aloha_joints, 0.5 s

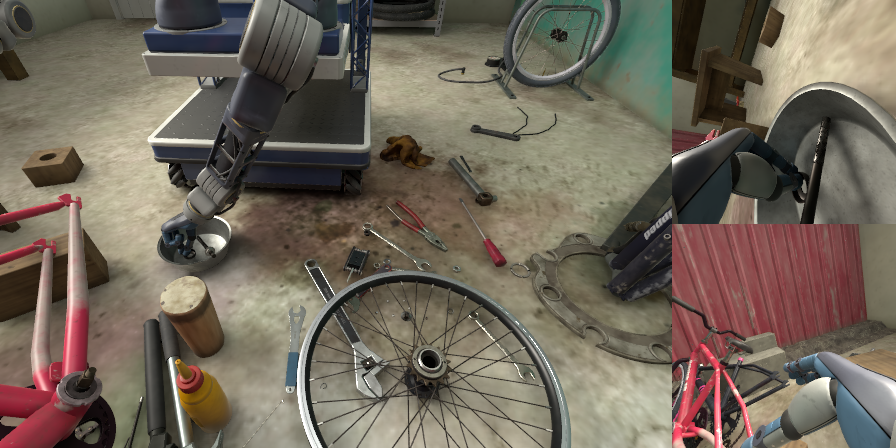R joints 59 51 -11 127 -71 -83 73, 535 -417 411, 68 61 -41, 71 -69 15, 81, tips 13 -10 103, 18 89 104, 3 90 105, -11 90 102. L joints 6 101 30 96 -36 -27 -78, 546 -138 26, 29 -10 -95, 6 99 -8, 0, tips 12 -32 105, 14 -42 105, 5 -37 57, -8 -35 50. Torso joints 38. Camera 1055 269 598, -74 -6 -67, -8 100 -1
[0.096, 1.771, 0.521, 1.677, -0.634, -0.471, -1.363, 0.00, 0.012, -0.032, 0.105, 0.014, -0.042, 0.105, 0.005, -0.037, 0.057, -0.008, -0.035, 0.050, 1.030, 0.892, -0.185, 2.214, -1.237, -1.455, 1.277, 1.00, 0.013, -0.010, 0.103, 0.018, 0.089, 0.104, 0.003, 0.090, 0.105, -0.011, 0.090, 0.102, 0.038]

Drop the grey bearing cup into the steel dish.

[0.096, 1.771, 0.521, 1.678, -0.634, -0.471, -1.363, 0.14, 0.012, -0.024, 0.105, 0.012, -0.058, 0.106, 0.005, -0.037, 0.061, -0.008, -0.034, 0.054, 1.030, 0.893, -0.185, 2.214, -1.237, -1.455, 1.277, 1.00, 0.013, -0.010, 0.103, 0.018, 0.089, 0.104, 0.003, 0.090, 0.105, -0.011, 0.090, 0.102, 0.038]
